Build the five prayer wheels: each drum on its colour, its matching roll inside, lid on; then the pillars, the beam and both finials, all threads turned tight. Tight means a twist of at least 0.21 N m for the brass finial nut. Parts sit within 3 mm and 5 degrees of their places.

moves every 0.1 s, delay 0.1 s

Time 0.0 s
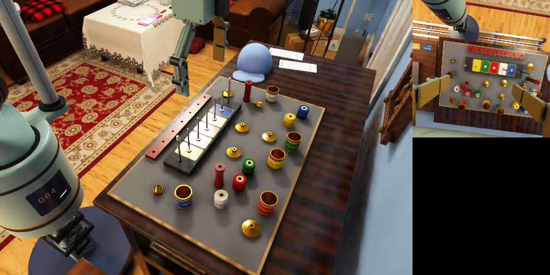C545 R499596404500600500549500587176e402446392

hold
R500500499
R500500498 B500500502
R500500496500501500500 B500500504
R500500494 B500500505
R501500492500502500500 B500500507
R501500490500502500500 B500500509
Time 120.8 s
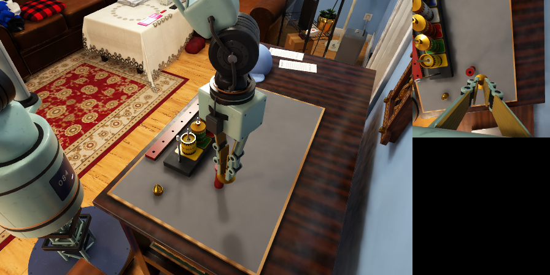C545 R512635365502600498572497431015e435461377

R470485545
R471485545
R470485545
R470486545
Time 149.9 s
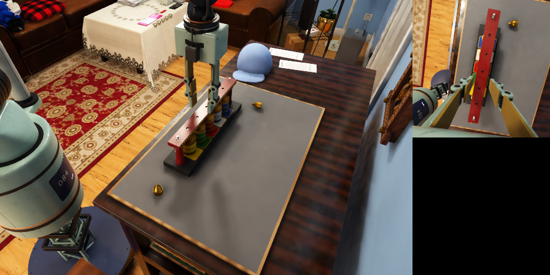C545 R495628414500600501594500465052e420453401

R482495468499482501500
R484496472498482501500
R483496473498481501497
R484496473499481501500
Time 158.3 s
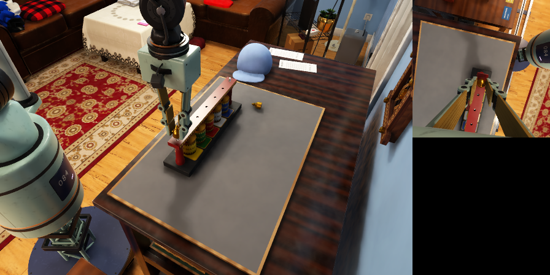C545 R481629389500600500409500541027e412449389

R500506500
R500504500
R500503500
hold
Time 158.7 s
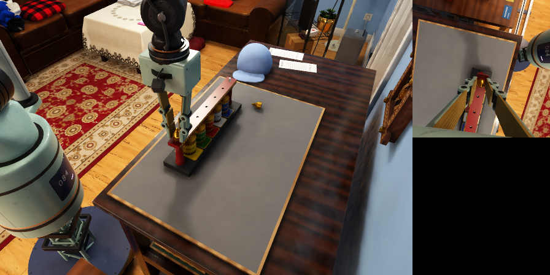C545 R481631389500600500409500541027e414450389

hold
R500501500500517500490
R500501500500534500500
R500501500500541500500
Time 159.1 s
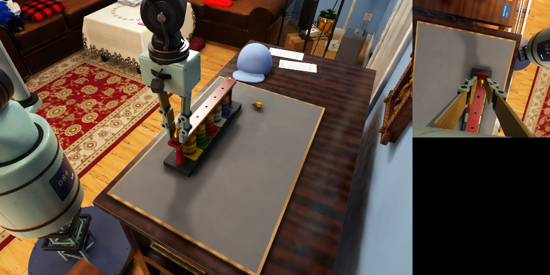C545 R481631389500600500417500556027e414450389

R500501500500542500500
R500501500500542500500
R500501500500542500500
R500501500500541500500
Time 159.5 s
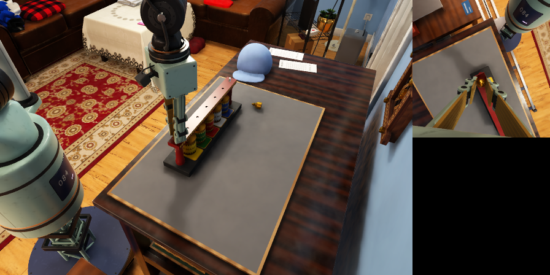C545 R481632389500600500466500594027e414450389

R500501500500541500500
R500501500500542500500
R500501500500542500500
R500501500500541500500
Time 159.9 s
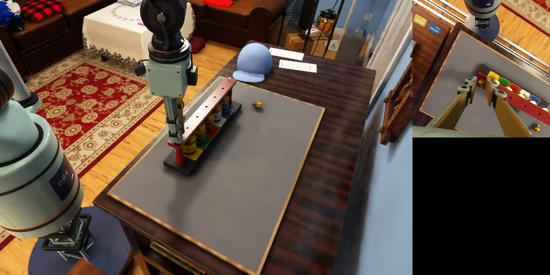C545 R481632389500600500527500596027e414450389

R500501500500541500500
R500500500500542500500
R500500500500541500500
R500500500500540500500
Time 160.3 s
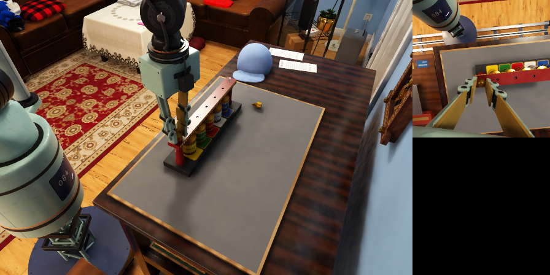C545 R481632389500600500583500556027e414450389

R500500500500540500500
R500500500500539500500
R500500500500539500500
R500500500500539500500
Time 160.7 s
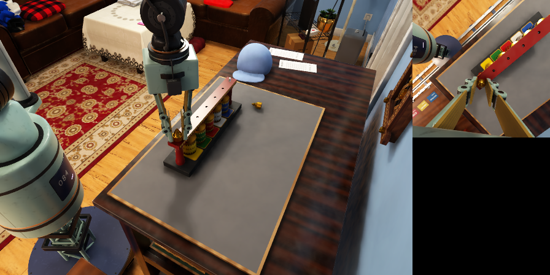C545 R481632389500600500600500507027e414450389

R500500500500539500500
R500500500500540500500
R500500500500540500500
R500500500500539500500
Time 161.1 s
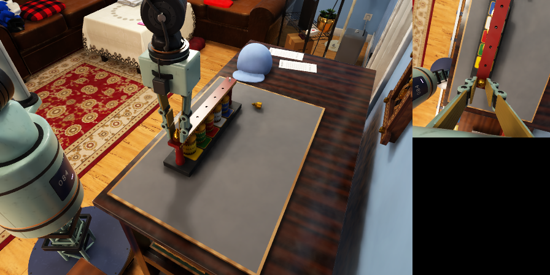C545 R481632389500600500582500443027e414450389

R500500500500540500500
R500500500500541500500
R500500500500540500510
R500500500500530500509
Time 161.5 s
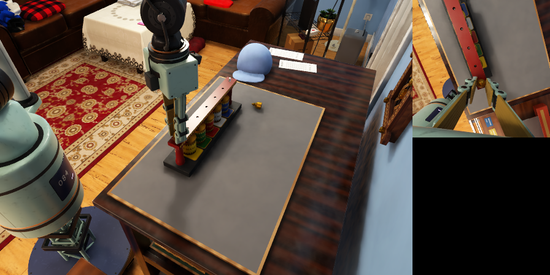C545 R481632389500600500541500409027e414450389

hold
hold
hold
R500502500
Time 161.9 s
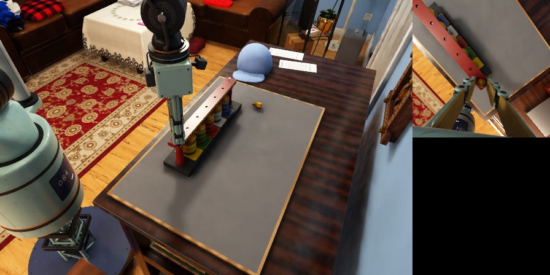C545 R481632389500600500524500403036e414450389

R500504500
R500504500500489500500
R499502500500473500500
R499500500500463500500
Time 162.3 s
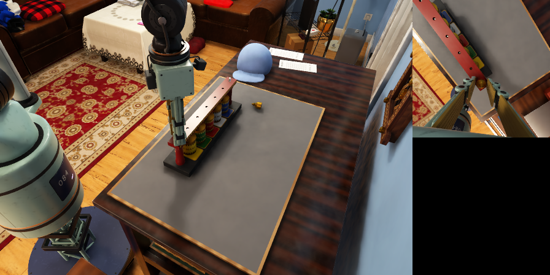C545 R481633389500600500542500409036e415450389

R500500500500460500500
R500500500500459500500
R500500500500459500500
R500500500500460500500
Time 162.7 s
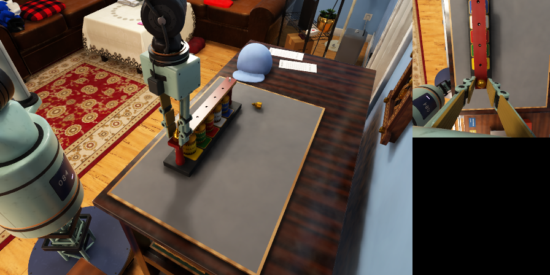C545 R481633389500600500586500450036e415450389

R500500500500460500500
R500500500500460500500
R500500500500460500500
R500500500500460500500
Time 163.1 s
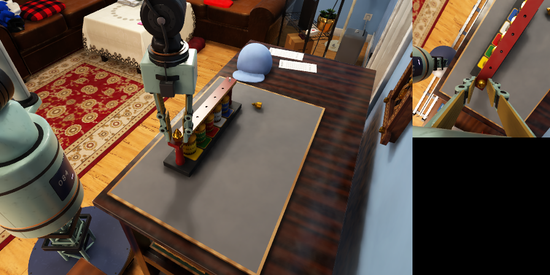C545 R481633389500600500599500516036e415450389

R500500500500460500500
R500500500500460500500
R500500500500460500500
R500500500500459500500
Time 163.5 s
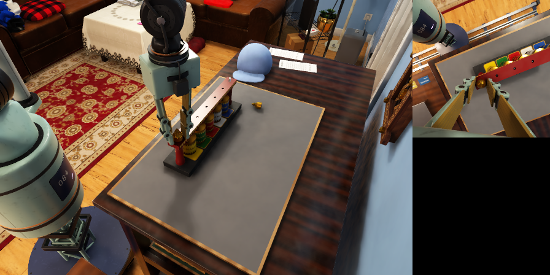C545 R481633389500600500577500564036e415450389

R500500500500460500500
R500500500500460500500
R500500500500460500500
R500500500500460500500
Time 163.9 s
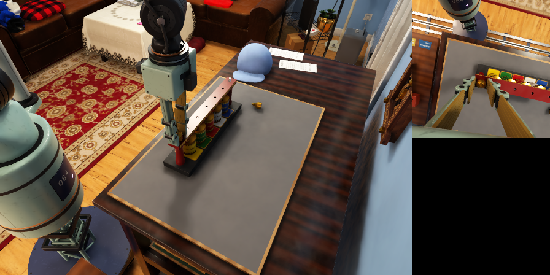C545 R481633389500600500526499596036e415450389

R500500500499460500500
R500500500499460500500
R500500500500459500500
R500500499500459500500
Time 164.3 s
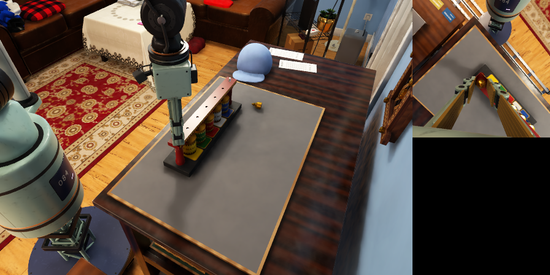C545 R481633389500600500466500594036e415450389

R500500500500460500500
R499500500500460500500
R500500500500460500500
R500500500500460500500
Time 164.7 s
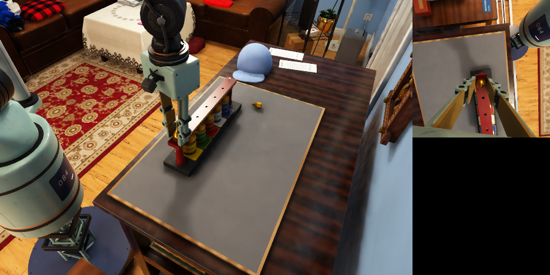C545 R481633389500600500418500557036e415450389

R500500500500460500500
R500500500500460500500
R500500500500460500500
R500500500500460500500
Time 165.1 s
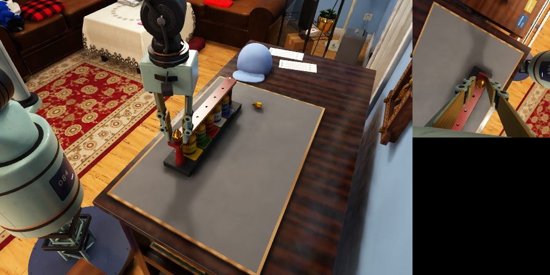C545 R481633389500600500400500500036e415450389

R500500500500460500500
R500500500500460500500
R500500500500460500500
R500500500500460500500
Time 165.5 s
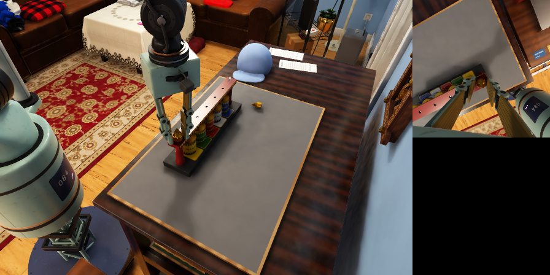C545 R481633389500600500418500443036e415450389

R500500500500460500500
R500500500500459500500
R500500500500461500482
R500500500500473500500
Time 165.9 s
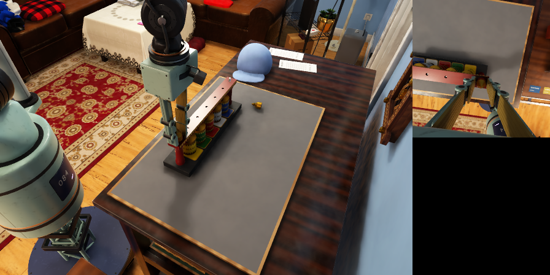C545 R481633389500600500465500406036e415450389

R500500500500488500500
R500500500500497500500
hold
hold
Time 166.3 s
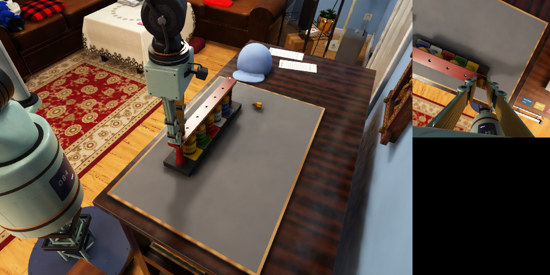C545 R481633389500600500476500403027e415450389

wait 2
R500500500500517500500
R500500500500534500500
R500500500500541500500
R500500500500541500500
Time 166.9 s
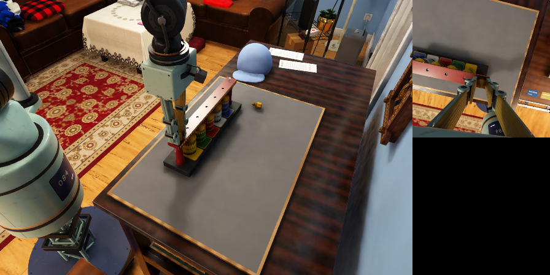C545 R481633389500600500446500416027e415450389

R500500500500540500500
R500500500500540500500
R500500500500540500500
R500500500500540500500
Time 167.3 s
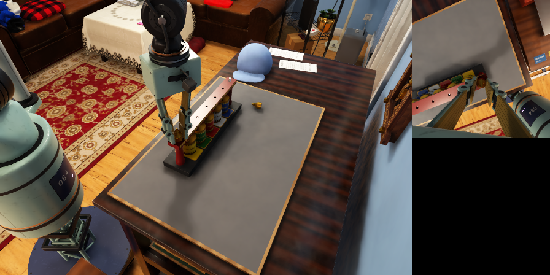C545 R481633389500600500405500470027e415450389

R500500500500541500500
R500500500500541500500
R499500500500540500500
R499500500500540500500
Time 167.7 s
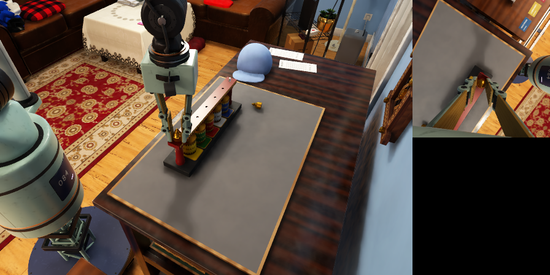C545 R481633389500600500405500530027e415450389

R499500500500541500500
R499500500500541500500
R499500500500540500500
R499500500500540500500
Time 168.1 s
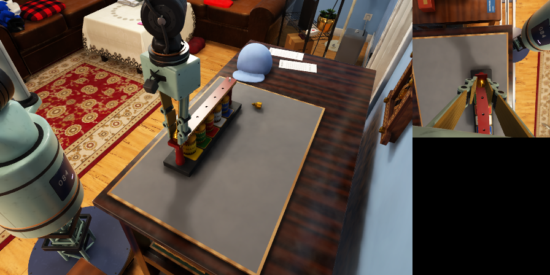C545 R481633389500600500440500580027e415450389

R499500500500541500500
R499500500500541500500
R499500500500540500500
R499500500500540500500
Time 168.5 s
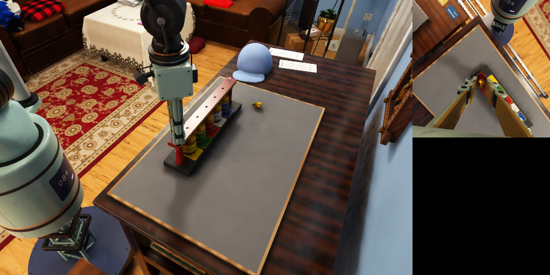C545 R481633389500600500497500600027e415450389

R499500500500541501500
R499500500500541501500
R499499500500540500500
R499499500500540500500
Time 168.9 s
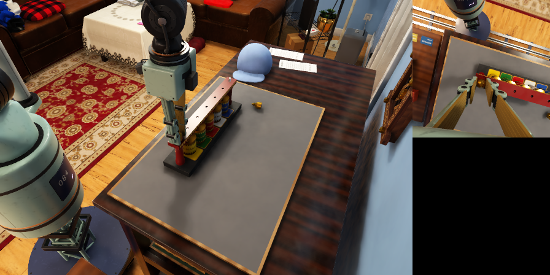C545 R481633389500600500549500587027e415450389

R499499500500540500500
R499499500500540500500
R499499500500541500500
R499499500501541500500
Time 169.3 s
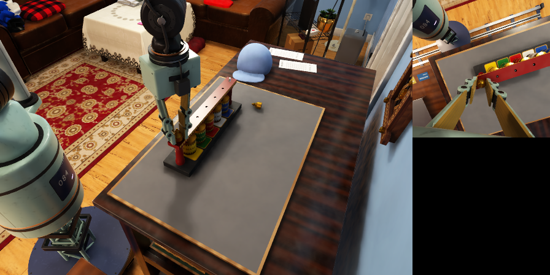C545 R481633389500600499590500543027e415450389

R499499500501540500500
R499499500500540500500
R500499500500541500500
R500499500500541500500
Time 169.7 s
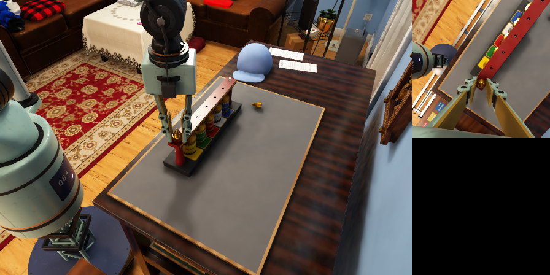C545 R481633389500600500597500476027e415450389

R500499500500540500500
R500499500500540500500
R500499500500541500500
R500499500500540500500
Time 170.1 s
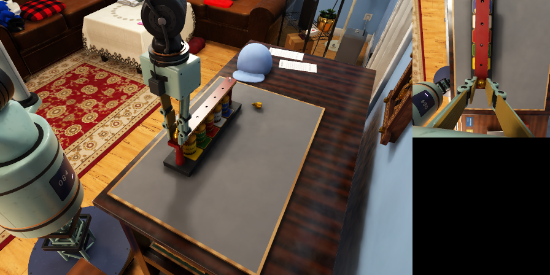C545 R481633389500600500571500429027e416450389

R500499500500540500500
R500499500500535500510
R500499500500519500509
R500499500500500500500
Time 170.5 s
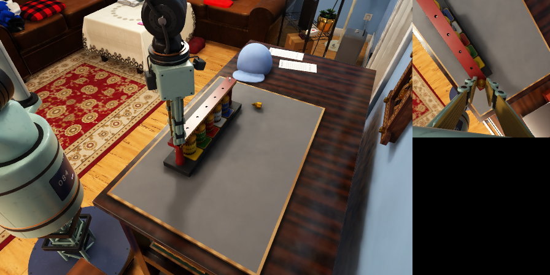C545 R481633389500600500524500403033e416450389

R500500500500479500500
R500500500500465500500
R500500500500460500500
R500500500500459500500
